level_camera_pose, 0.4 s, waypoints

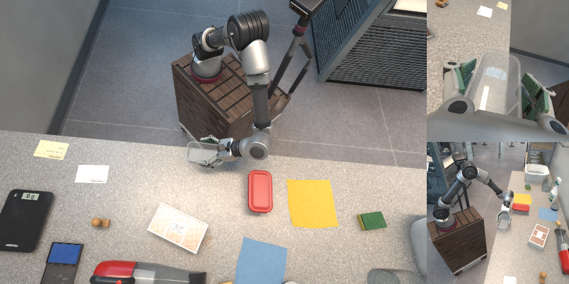R 22 898 336, -81 58 10, 12 0 99, 90. Camera 971, 6 92 39, 100 -7 0
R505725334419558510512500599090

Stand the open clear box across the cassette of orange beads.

R504715329419558504505500600087
